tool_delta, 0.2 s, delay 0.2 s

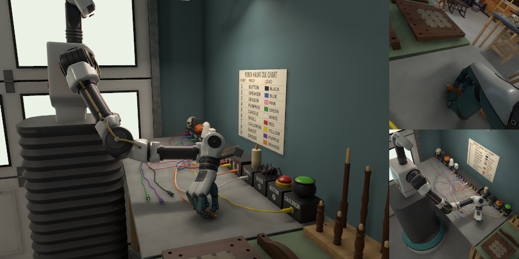R 39 419 801, 19 97 -15, -61 0 -79, 0, tips 18 35 105, 19 57 107, 6 44 64, -9 41 57, -21 40 52. Base. Camera 419, 0 19 98, 100 2 0

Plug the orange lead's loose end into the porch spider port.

R508500467t501503499i501496498m500501499r499501498l500502499 B500500500
